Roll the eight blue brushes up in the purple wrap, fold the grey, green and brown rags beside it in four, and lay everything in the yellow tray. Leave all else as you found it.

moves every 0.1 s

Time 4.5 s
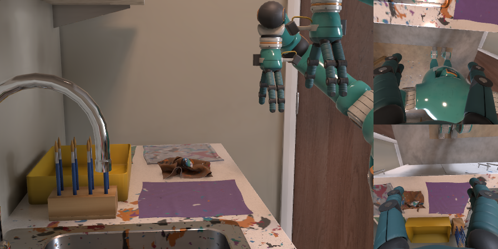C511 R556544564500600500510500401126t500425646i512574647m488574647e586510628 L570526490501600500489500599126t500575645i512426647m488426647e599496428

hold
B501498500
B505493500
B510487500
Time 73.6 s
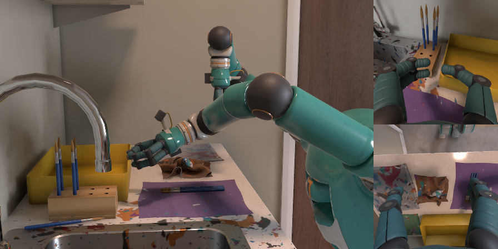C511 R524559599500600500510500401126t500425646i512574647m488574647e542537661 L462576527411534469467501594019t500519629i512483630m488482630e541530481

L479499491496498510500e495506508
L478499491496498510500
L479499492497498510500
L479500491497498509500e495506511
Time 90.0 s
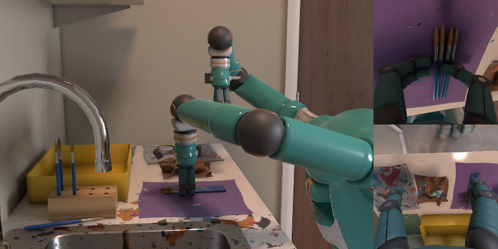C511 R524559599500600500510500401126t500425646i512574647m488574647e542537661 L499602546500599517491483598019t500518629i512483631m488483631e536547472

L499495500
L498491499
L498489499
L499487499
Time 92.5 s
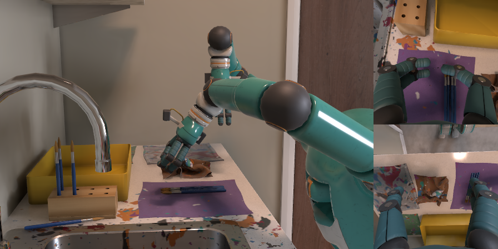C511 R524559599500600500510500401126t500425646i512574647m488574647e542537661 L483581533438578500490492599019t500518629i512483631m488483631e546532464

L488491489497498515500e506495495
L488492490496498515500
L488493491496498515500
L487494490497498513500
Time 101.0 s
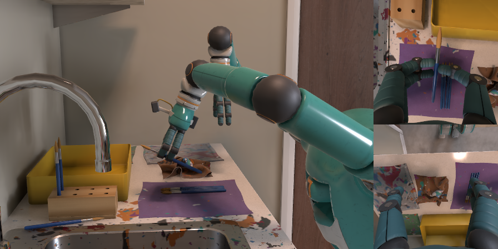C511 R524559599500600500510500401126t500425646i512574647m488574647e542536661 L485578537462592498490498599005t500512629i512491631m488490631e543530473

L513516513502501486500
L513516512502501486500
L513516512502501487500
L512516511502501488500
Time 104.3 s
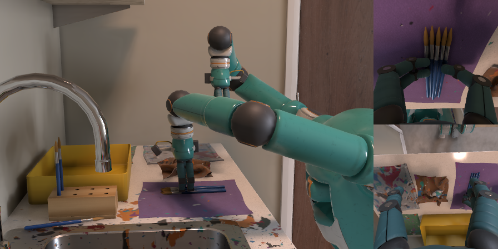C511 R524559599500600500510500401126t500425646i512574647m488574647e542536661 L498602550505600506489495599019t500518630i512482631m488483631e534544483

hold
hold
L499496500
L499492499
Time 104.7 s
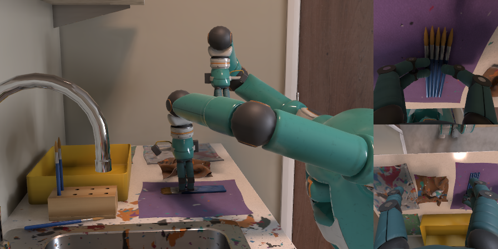C511 R524559599500600500510500401126t500425646i512574647m488574647e542536661 L498601550505600506489495599019t500518630i512482631m488483631e534544483

L499488499
L498486499
L498488499
L499491499
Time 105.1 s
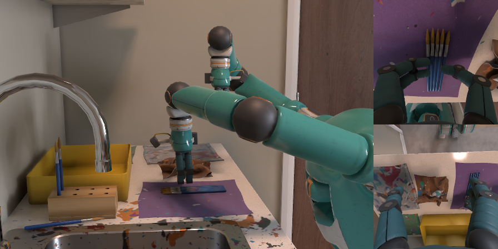C511 R524559599500600500510500401126t500425646i512574647m488574647e542536661 L497596549505600506489495599019t500518630i512482631m488483631e535542483

L500494499
hold
hold
hold
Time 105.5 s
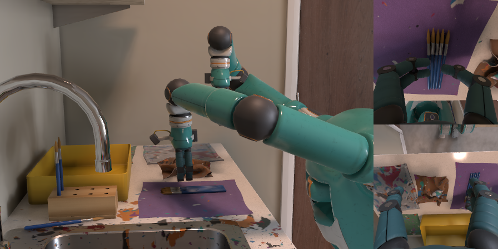C511 R524559599500600500510500401126t500425646i512574647m488574647e542536661 L497594549505600506489495599019t500518630i512482631m488483631e535541483

L497498499499499503500
L495496497498498506500
L495494496497498509500
L494492495497498511500
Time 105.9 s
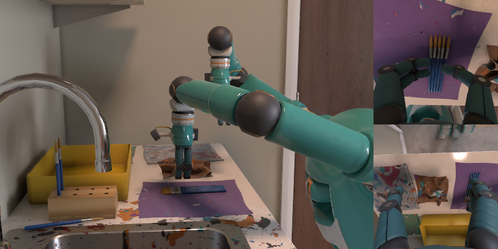C511 R524559599500600500510500401126t500425646i512574647m488574647e542536661 L495592548494600502487497599019t500518630i512482631m488483631e536539482

L493491495497498512500
L492491494496498513500
L491490494495498514500
L491490493496497515500
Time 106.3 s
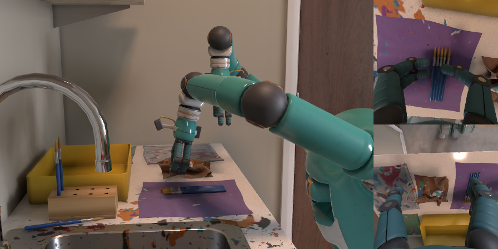C511 R524559599500600500510500401126t500425646i512574647m488574647e542536661 L491588545474596496484500599019t500518630i512482631m488483631e539534481

L490489493496497515500
L489489492495497516500
L489489493495497516500e508487500
L489490492495497516500e508487501
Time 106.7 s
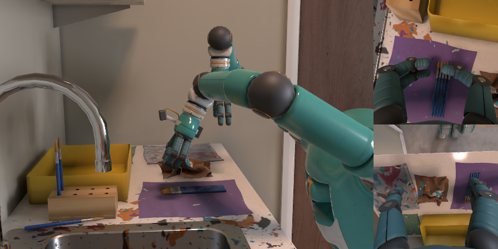C511 R524559599500600500510500401126t500425646i512574647m488574647e542537661 L485583541452587487479502598019t500518630i512482631m488483631e542529480

L488490492495497517500
L488491492495497517500
L487492492495497516500
L487492492495497515500
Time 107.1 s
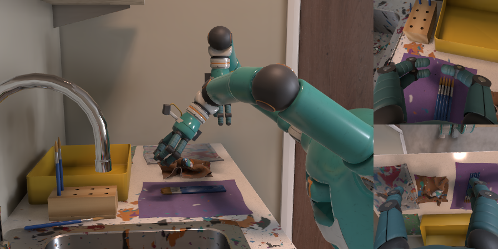C511 R524559599500600500510500401126t500425646i512574647m488574647e542537661 L479579537433571478473504596019t500518630i512482631m488483631e544526481

L487494492496498514500
L487495493496498514500e497504501
L484496492496498513500e493511500
L480499491496498511500
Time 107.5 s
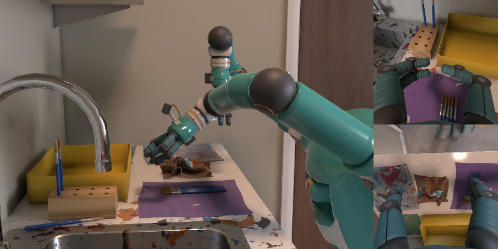C511 R524559599500600500510500401126t500425646i512574647m488574647e542537661 L472576533421555472470504595019t500518630i512482631m488483631e543527481

L478500491497498511500
L477499491497498511500
L475499491497498512500
L474500490496498512500
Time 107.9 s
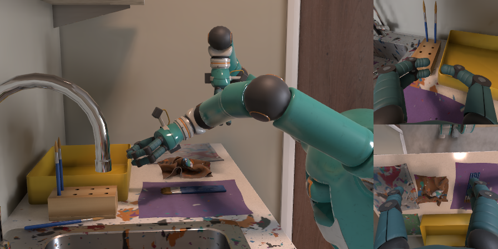C511 R524559599500600500510500401126t500425646i512574647m488574647e542537661 L462575529414539467466503594019t500518630i512482631m488483631e540531482

L473500490496498511500
L473499491497498511500
L473500491497498511500e495507509
L473500490497498511500e495506512
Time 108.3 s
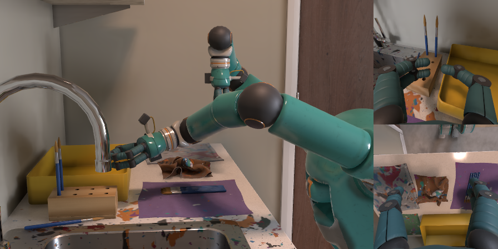C511 R524559599500600500510500401126t500425646i512574647m488574647e542537661 L449575525410523463462503593019t500518630i512482631m488483631e537535485

L473499490497499510500
L474500491497499509500
L475500491497499508500
L476500492498499507500
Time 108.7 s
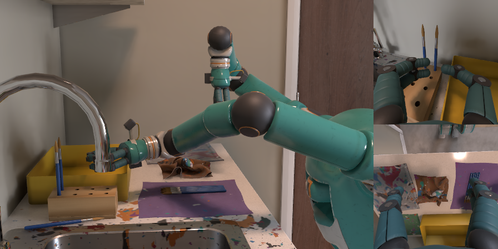C511 R524559599500600500510500401126t500425646i512574647m488574647e542537661 L438575520409510460460502592019t500518630i512482631m488483631e535540489

L478500491499499507500
L480500492499499506500
L483500493
L486500495
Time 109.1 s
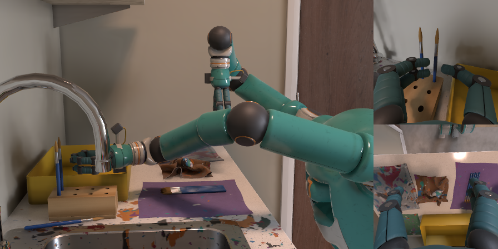C511 R524559599500600500510500401126t500425646i512574647m488574647e542537661 L429574517409503459459500591019t500518630i512482631m488483631e532546491

L488500495
L489500495
L489500495
L490501495
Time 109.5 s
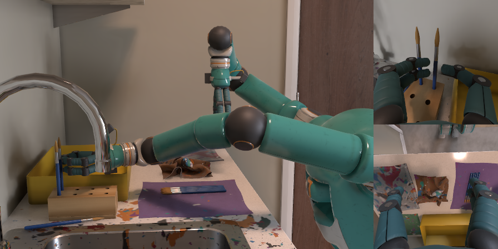C511 R524559599500600500510500401126t500425646i512574647m488574647e542537661 L424574515409503459459500591019t500518630i512482631m488483631e531548492

L492501496
L493500497
hold
L499500500
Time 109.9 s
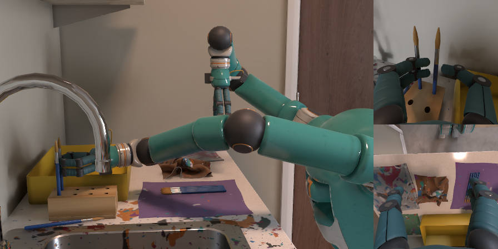C511 R524559599500600500510500401126t500425646i512574647m488574647e542537661 L422575514409503459459500591019t500518630i512482631m488483631e531550493

hold
hold
L501500501
L502500501
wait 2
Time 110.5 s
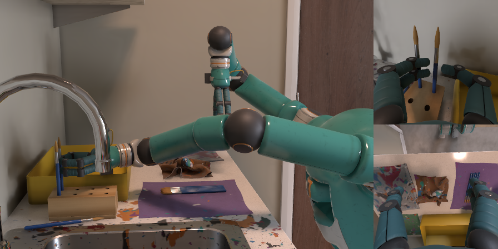C511 R524559599500600500510500401126t500425646i512574647m488574647e542537661 L423575514409503459459500591019t500518630i512482631m488483631e531550493

hold
Lt500493500i500506500m500506500
hold
Li500506499m500506499
Lt500496499i500506499m500506499
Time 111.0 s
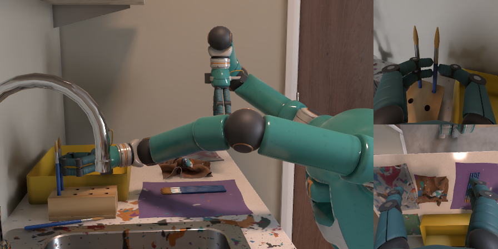C511 R524559599500600500510500401126t500425646i512574647m488574647e542537661 L423575514409503459459500591007t500512630i512488631m488488631e531550493

Lt500502500i500506500m500501500
Li500502500
Lt500499499i500500499m500502499
Lt500496497i500500498
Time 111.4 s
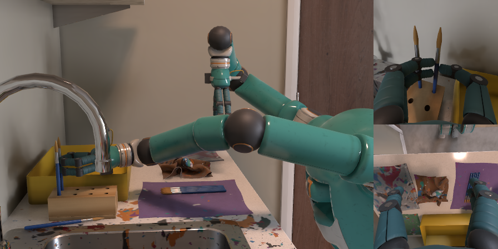C511 R524559599500600500510500401126t500425646i512574647m488574647e542537661 L423575514409503459459500591006t500513630i512490631m488490631e531550493

Lt500496498i500501499m500503499
hold
hold
L500495500
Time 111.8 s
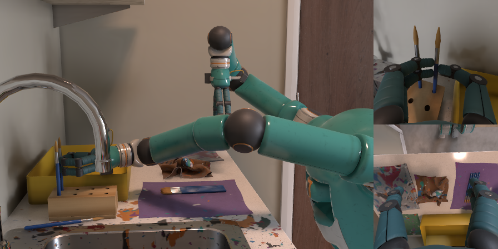C511 R524559599500600500510500401126t500425646i512574647m488574647e542537661 L423575514409503459459500591005t500512629i512490631m488490631e531550493

L500490500
L501486500
L501485500
L500483500
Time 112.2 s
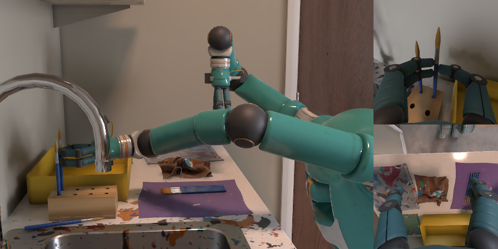C511 R524559599500600500510500401126t500425646i512574647m488574647e542537661 L423568514409503459459500591005t500512629i512490631m488490631e532547492

L499481500
L500482500
L500483499
L500485499
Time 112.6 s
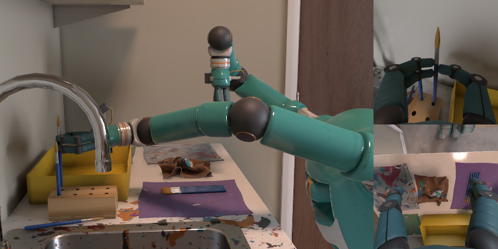C511 R524559599500600500510500401126t500425646i512574647m488574647e542537661 L423560514409503459459500591005t500512629i512490631m488490631e533544492

L502488500
L511492503500500498500e506486497
L521495506501501495500
L531497508502501493500
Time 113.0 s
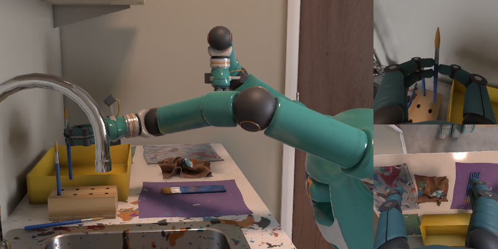C511 R524559599500600500510500401126t500425646i512574647m488574647e542536661 L429557516409508460460501592005t500512629i512490631m488490631e535538490

L536498509502501491500
L540497511503501490500
L541498511503501489500
L539498511503501489500
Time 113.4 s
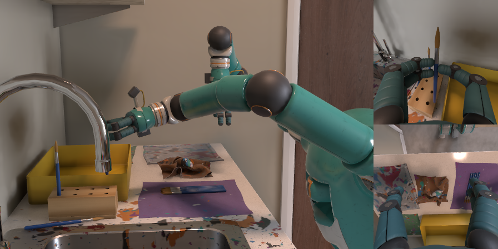C511 R524559599500600500510500401126t500425646i512574647m488574647e542537661 L447557521410523463462503593005t500512629i512490631m488490631e541529484

L535499510503502489500
L529501510503502488500t500499500i500502499m500503498
L523504509503501487500e502499495
L519507510503501487500
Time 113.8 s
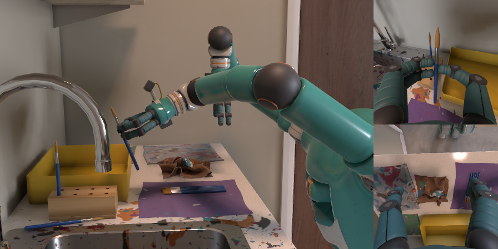C511 R524559599500600500510500401126t500425646i512574647m488574647e542537661 L459558525415541466465505594005t500513630i512490631m488490630e544525480

L518509509504502487500
L519508510504502486500
L519509510504502486500
L518511510504502486500
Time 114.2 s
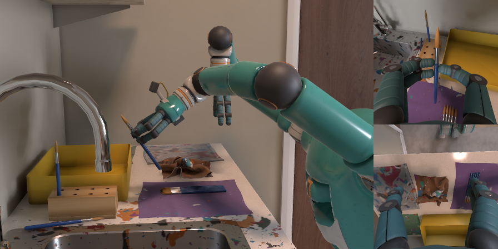C511 R524559599500600500510500401126t500425646i512574647m488574647e542537661 L468563530424559472470506595005t500513630i512490631m488490630e545525479

L518513510504502485500
L518513510504502484500
L517513510504503484500
L516514510504503485500
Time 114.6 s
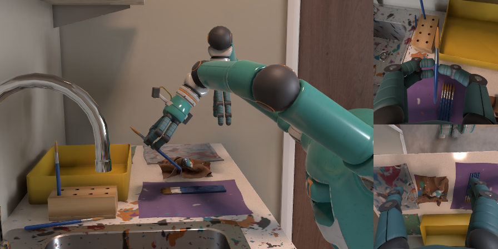C511 R524559599500600500510500401126t500425646i512574647m488574647e542537661 L476569534439577479475507597005t500513630i512490631m488490630e544526480

L516515510504502485500
L516515510504502484500
L515515510504502484500
L515516510504502485500
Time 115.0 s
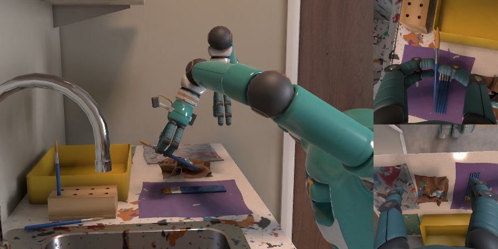C511 R524559599500600500510500401126t500425646i512574647m488574647e542537661 L483576539459590486480506598005t500513630i512490631m488490630e542529481

L514516509504502486500
L513516509504502486500
L513516509504502486500
L512516508503502487500
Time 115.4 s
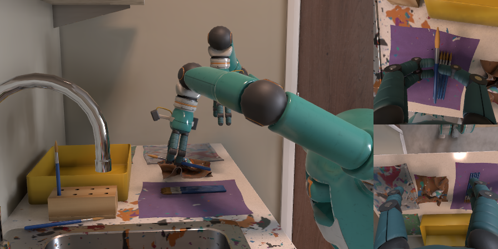C511 R524559599500600500510500401126t500425646i512574647m488574647e542537661 L490583543478597492484504599005t500513630i512490631m488490630e539533483

L511516507503502488500e495508504
L511516507503502489500e496507503
L510515507503502489500e496507504
L509514507503501490500e496507504
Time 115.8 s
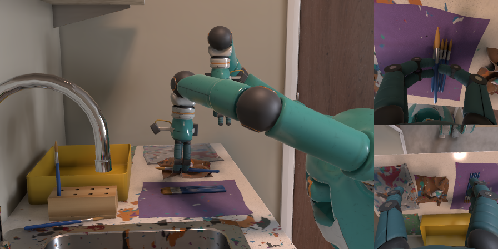C511 R524559599500600500510500401126t500425646i512574647m488574647e542536661 L495590547495600497487502599005t500513630i512490631m488490630e537537484

L508514506503501491500
L508513505502501492500
L507513504501501494500t500498499m500501500
L504511502501501497500
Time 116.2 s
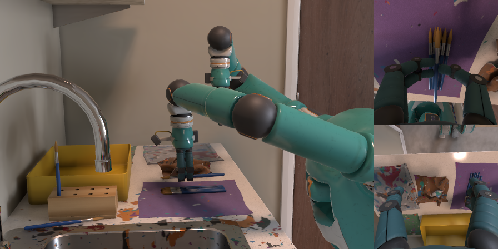C511 R524559599500600500510500401126t500425646i512574647m488574647e542536661 L498596549505600500489501599005t500513630i512490631m488490631e535541486

L501510501
L500509500
L500509500t500497499i500502499m500503499
L499508499
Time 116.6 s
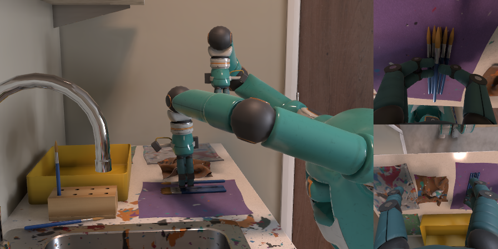C511 R524559599500600500510500401126t500425646i512574647m488574647e542536661 L498600549505600500489500599005t500512630i512490631m488490631e534543485

L499506500
L500503500
hold
hold
L500502499500501499500
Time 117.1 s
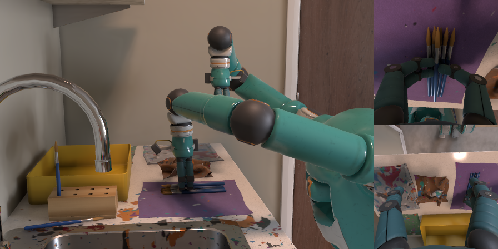C511 R524559599500600500510500401126t500425646i512574647m488574647e542536661 L498601549505600501489500599005t500512630i512490631m488490631e534544485

L500503498500502499500t500498499m500502499
L500502499500502499500t500499500i500501500m500501500
Lt500501500i500499500m500499500
Lt500502500i500498500m500498500
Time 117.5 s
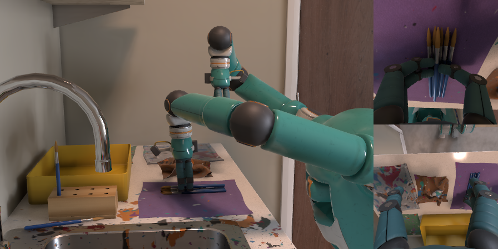C511 R524559599500600500510500401126t500425646i512574647m488574647e542536661 L498602548507600500491500600006t500513630i512490631m488490632e533545485

Lt500504500i500496500m500496500
Lt500505500i500495500m500495500
Li500494500m500494500
Lt500502499m500496499
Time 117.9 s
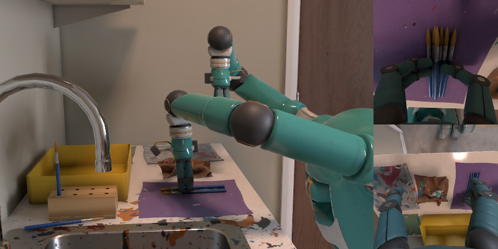C511 R524559599500600500510500401126t500425646i512574647m488574647e542536661 L498602548507600500491500600016t500518630i512485631m488485631e533545485

hold
hold
hold
hold
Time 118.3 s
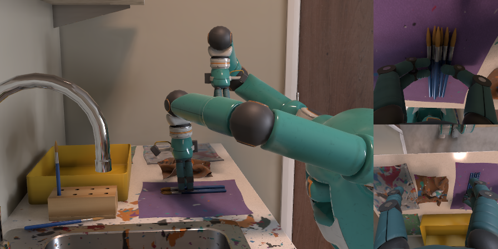C511 R524559599500600500510500401126t500425646i512574647m488574647e542536661 L498602548507600500491500600019t500518629i512482631m488483631e533545485

hold
hold
hold
L500496500
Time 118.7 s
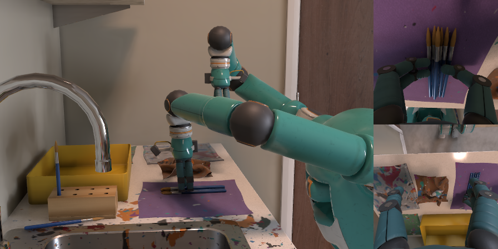C511 R524559599500600500510500401126t500425646i512574647m488574647e542536661 L498602548507600500491500600019t500518629i512482631m488483631e533545485

L499491499
L498488499
L498487499
L499488499
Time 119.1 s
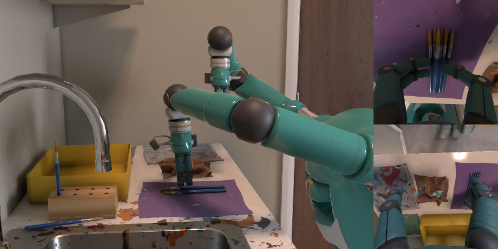C511 R524559599500600500510500401126t500425646i512574647m488574647e542536661 L498597548507600500491500600019t500518629i512482631m488483631e534543485

L499490499
L499494499
L500498500
hold
hold
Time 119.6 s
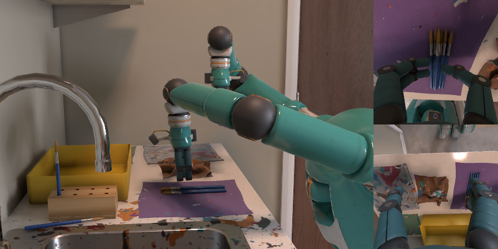C511 R524559599500600500510500401126t500425646i512574647m488574647e542536661 L497594548507600500491500600019t500518629i512482631m488483631e534542486

L498498498500500503500
L496496496499500507500
L494494494499500510500
L494492493499499511500
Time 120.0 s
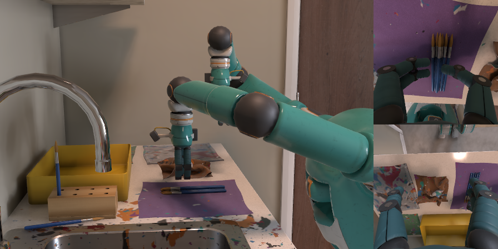C511 R524559599500600500510500401126t500425646i512574647m488574647e542536661 L495593546498600499491500600019t500518629i512482631m488483631e536540483

L493491492498499512500
L492491492498499513500
L492490491498499514500e509487490
L491489490498500516500e510487488
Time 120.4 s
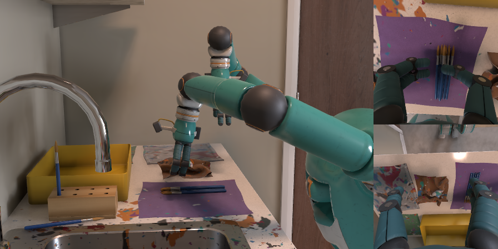C511 R524559599500600500510500401126t500425646i512574647m488574647e542537661 L492588542478598496489501599019t500518629i512482631m488483631e539535479

L491489490498500516500e510488488
L490489489498499517500
L489490489498499517500
L488490489498499517500
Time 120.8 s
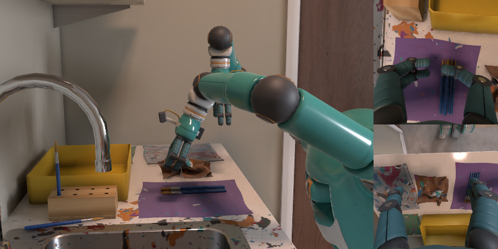C511 R524559599500600500510500401126t500425646i512574647m488574647e542537661 L487584538454589493488502599019t500518629i512482631m488483631e543530473

L488490489498499517500
L489491489498499517500
L488492488497499517500
L487492489498500516500
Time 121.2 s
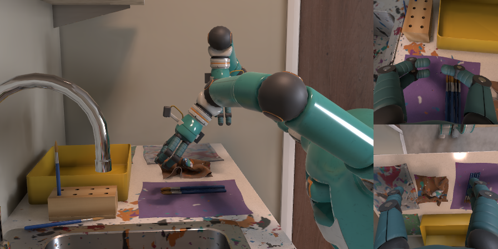C511 R524559599500600500510500401126t500425646i512574647m488574647e542537661 L481579532433574489486502599019t500518629i512482631m488483631e546529469

L487493490498500515500
L487495489498499514500
L485497489498499513500
L481499488498499512500
